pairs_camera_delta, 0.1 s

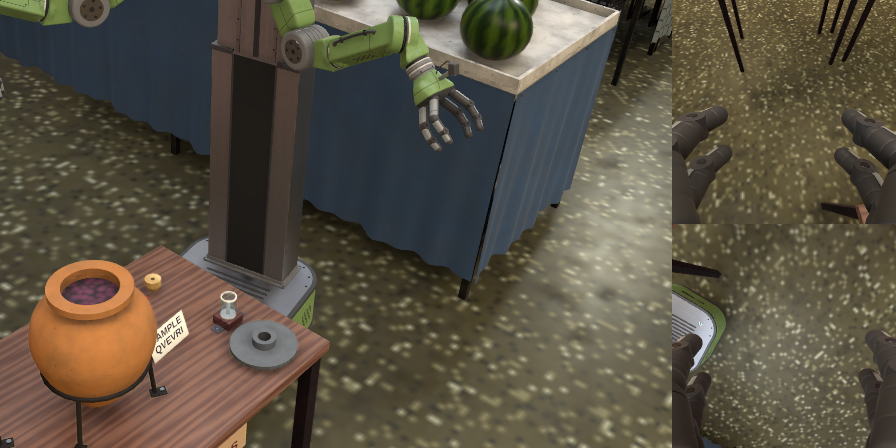R -868 -312 2001, -9 86 51, -98 2 -20, 126, tips 18 -74 147, 18 74 147, -18 74 147, -18 -74 147. L 263 -192 1839, 48 87 -5, -69 35 -63, 91, tips 18 54 147, 18 -53 147, -18 -53 147, -18 53 147. Base. Camera 1344, 10 -82 -56

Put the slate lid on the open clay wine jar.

R: position x=-1 y=+0 z=+0 | L: position x=-1 y=-1 z=+0 rotation rx=+0.1 ry=+0.1 rz=-0.1 grip=+1 thumb thumb_x=+0 thumb_y=+0 thumb_z=+0 index index_x=+0 index_y=+0 index_z=+0 middle middle_x=+0 middle_y=+0 middle_z=+0 ring ring_x=+0 ring_y=+0 ring_z=+0 | base forward=+0 left=+2 turn_left=-0.4
